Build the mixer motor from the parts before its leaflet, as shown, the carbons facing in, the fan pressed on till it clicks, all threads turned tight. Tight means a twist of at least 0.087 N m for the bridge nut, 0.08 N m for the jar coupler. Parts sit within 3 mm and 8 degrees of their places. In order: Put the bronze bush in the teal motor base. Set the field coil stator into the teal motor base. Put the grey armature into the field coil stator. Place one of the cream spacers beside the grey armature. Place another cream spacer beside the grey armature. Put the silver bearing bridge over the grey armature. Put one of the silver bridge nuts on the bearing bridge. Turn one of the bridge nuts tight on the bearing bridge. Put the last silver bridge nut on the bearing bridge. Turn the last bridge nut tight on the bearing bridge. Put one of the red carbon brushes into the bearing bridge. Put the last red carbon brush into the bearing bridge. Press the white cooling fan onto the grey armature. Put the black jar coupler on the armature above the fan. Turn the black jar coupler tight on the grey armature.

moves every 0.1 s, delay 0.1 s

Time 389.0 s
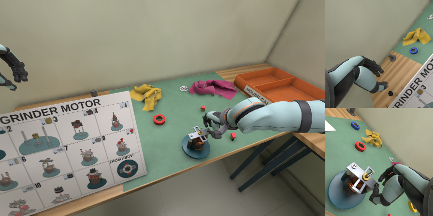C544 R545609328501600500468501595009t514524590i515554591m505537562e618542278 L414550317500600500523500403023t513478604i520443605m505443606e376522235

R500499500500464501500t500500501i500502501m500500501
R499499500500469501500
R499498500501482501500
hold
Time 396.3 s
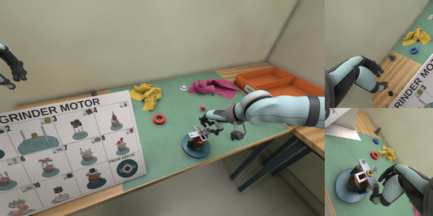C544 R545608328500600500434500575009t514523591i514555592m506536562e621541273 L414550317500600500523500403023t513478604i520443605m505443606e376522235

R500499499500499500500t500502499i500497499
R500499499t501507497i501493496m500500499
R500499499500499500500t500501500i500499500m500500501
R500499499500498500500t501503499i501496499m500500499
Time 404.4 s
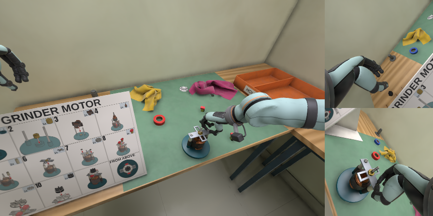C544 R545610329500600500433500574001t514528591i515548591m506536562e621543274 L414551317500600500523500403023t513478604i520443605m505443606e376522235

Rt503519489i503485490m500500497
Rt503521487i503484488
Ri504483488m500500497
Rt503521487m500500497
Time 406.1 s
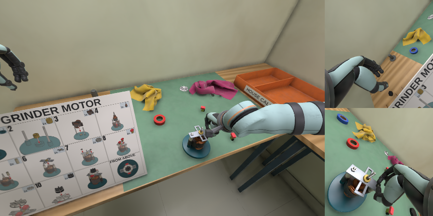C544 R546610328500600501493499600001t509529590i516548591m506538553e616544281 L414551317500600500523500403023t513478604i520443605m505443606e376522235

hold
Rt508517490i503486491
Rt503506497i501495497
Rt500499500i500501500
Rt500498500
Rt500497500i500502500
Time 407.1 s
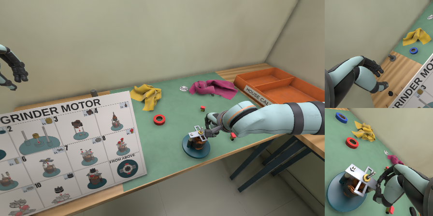C544 R546610328500600501493499600004t509527589i516550590m506538553e616544281 L414551317500600500523500403023t513478604i520443605m505443606e376522235

Rt505496501i498507501m500500505
Rt506497501i500501500m500500505
R500499498i500498500
R500497498t504498501
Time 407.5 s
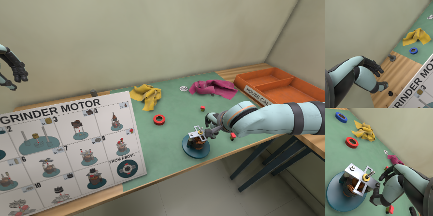C544 R546610328500600500493500600013t515522589i514558592m506537560e616544281 L414551317500600500523500403023t513478604i520443605m505443606e375522235

R500496499t502499501i500498500
R500496499t499501501
R500497499t497502500
Rt497502500
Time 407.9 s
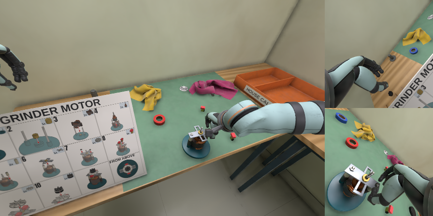C544 R546609328500600500493500600013t517521591i514556592m506537562e616544280 L414551317500600500523500403023t513478604i520443605m505443606e376522235

Rm500500501
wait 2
Rt500502499i500497499m500500499
R501498499t500501500i500499500m499500500
hold
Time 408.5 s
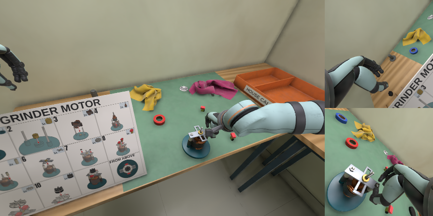C544 R546609328500600500493500600010t514523590i515555591m506537562e616543281 L414551317500600500523500403023t513478604i520443605m505443606e376522235

hold
Ri500501500
hold
Rt500502500i500497500
R501499500500499500500t500502499i500498499
R501499501500498500500t501508497i501492497m501500498
R501499500500498500500t500500499i500499500m501500500
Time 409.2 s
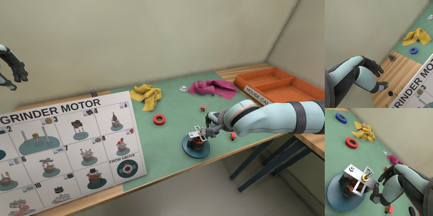C544 R546609328500600500493500600008t514525590i515554591m505537562e616543280 L414551317500600500523500403023t513478604i520443605m505443606e376522235

R500499499500498500500t501505498i501495498m500500499
R500500500t501509496i501492496m500500497
R500501500t501510496i502491495m500500497
R500502500t500499502i499504503m500500502
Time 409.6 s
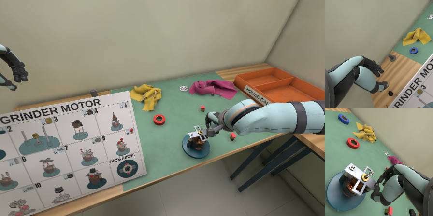C544 R546609328500600500490500599002t515528589i516548589m505537560e616544280 L414550317500600500523500403023t513478604i520443605m505443606e375522235

R500503500t500497502i499507504m500499503
Rt500497502i498508504m500500502
Ri498508505m500500501
Ri499503502
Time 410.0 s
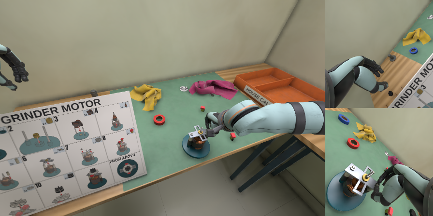C544 R546610329500600500490500599004t514527590i515551591m505536562e616544280 L414551317500600500523500403023t513478604i520443605m505443606e376522235

hold
Rt500500501i500498501
Rt501504499i501497499
Rt502513494i502489494m500500498
Rt503520489i504483489m500500497
Rt503521488i504481488
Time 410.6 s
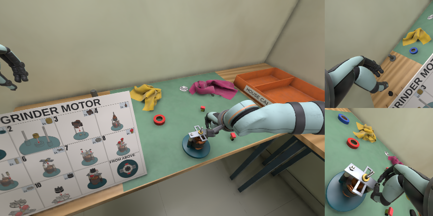C544 R546610329500600500490500599004t514527590i515552591m505536562e616544280 L414551317500600500523500403023t513478604i520443605m505443606e376522235

Ri503485491m500500497
Rm500500497
hold
Ri503484490m500500497
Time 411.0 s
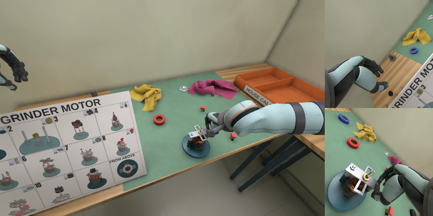C544 R546610328500600500490500599000t515530590i516549590m506536557e616544280 L414551317500600500523500403023t513478604i520443605m505443606e376522235

Rt502514492i502488493m500500498
Rt501505498i501495498m500500501
Rt500499500i500501500
Rt500498500
Rt500498500i500502500
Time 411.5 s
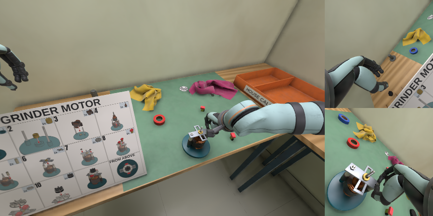C544 R546610328500600500490500599001t515529590i516550590m505536557e616544280 L414551317500600500523500403023t513478604i520443605m505443606e376522235

Rt500497500i500503500
Rt500496500i499504500
Rt500496501i499504500
Ri499504501
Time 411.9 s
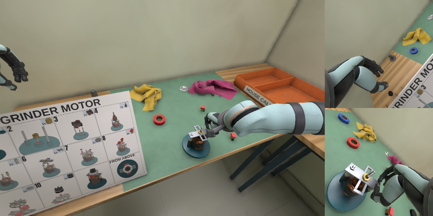C544 R546610328500600500490500599006t515526589i515553590m505536557e616544280 L414551317500600500523500403023t513478604i520443605m505443606e376522235

Rt500497502
Rt500497502i500500501
R501499498i500499500
R501497498
R500496499
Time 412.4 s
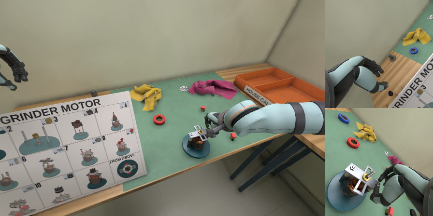C544 R546610328500600500490500599008t515524590i515555591m505536557e616544280 L414551317500600500523500403023t513478604i520443605m505443606e376522235

hold
R500497499m500500503
Rt500501500i500501501m500500504
hold
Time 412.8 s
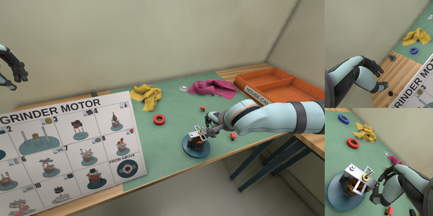C544 R546609328500600500490500600010t514523591i515554591m505536558e616543280 L414551317500600500523500403023t513478604i520443605m505443606e376522235

Rm500500502
R500497499t500500499
R500489499m500500501
R500479499t500499500
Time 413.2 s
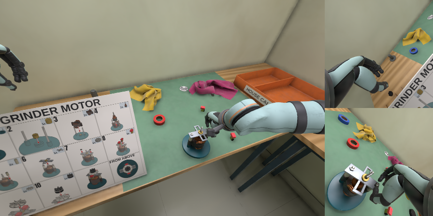C544 R546608328500600500490500599009t514524590i515555592m505536561e616543279 L414551317500600500523500403023t513478604i520443605m505443606e375522235

R500468499
R500462499e500481493
R500467499e499482494
R500476499e500489496
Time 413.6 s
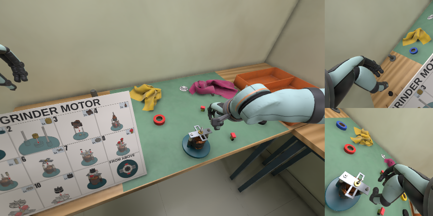C544 R546596328500600500490500600010t514523590i515555592m505536562e617537277 L414550317500600500523500403023t513478604i520443605m505443606e375522235

R501487499
hold
hold
hold
